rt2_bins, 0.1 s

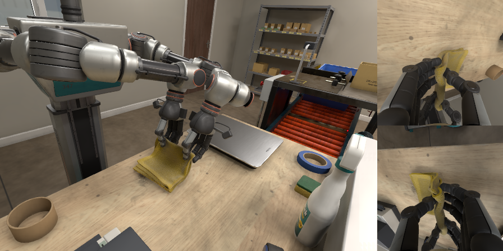R 493 71 73, 9 -31 -95, -5 95 -31, 7, tips 0 -11 145, 23 9 145, 0 13 147, -23 8 146. L 597 78 73, -8 -40 -91, 5 -92 40, 9, tips 0 13 145, 23 -7 145, 0 -14 147, -23 -8 147. Camera 912 -320 445, -56 68 -46, 74 67 8

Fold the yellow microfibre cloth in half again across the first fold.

0 128 122 136 143 128 128 255 128 128 128 128 128 128 128 128 128 128 128 128 128 121 135 137 128 128 255 128 128 128 128 128 128 128 128 128 128 128 128
